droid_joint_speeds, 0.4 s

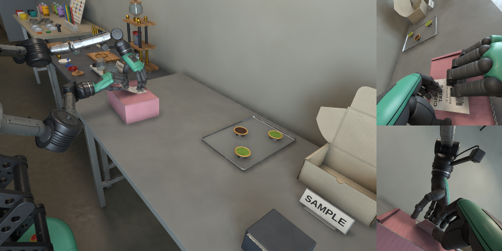R joints 61 -12 -85 67 -43 -78 94, 582 202 119, 83 1 -56, 56 0 83, 7, tips 16 41 123, 21 63 125, 4 63 125, -12 59 121, -28 61 109. L joints 73 33 -45 62 75 -82 -43, 637 227 110, -7 13 -99, -50 85 15, 54, tips 15 -12 124, 21 -81 126, 4 -81 125, -12 -82 122, -28 -84 109. Torso joints 215. Base. Camera 241 -810 594, 48 69 -54, 84 -54 5

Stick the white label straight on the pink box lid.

[0.00, 0.01, 0.00, 0.02, 0.00, -0.01, -0.01, 0.69, 0.000, -0.026, -0.002, 0.000, -0.008, 0.000, 0.000, -0.007, 0.000, 0.000, 0.003, 0.002, 0.000, 0.008, 0.000, 0.00, 0.00, 0.00, 0.01, 0.00, 0.00, 0.01, 0.42, 0.000, 0.000, 0.000, 0.000, 0.000, 0.000, 0.000, -0.004, 0.001, 0.000, 0.000, 0.000, 0.000, 0.000, 0.000, 0.000, 0.000, 0.000, 0.000]
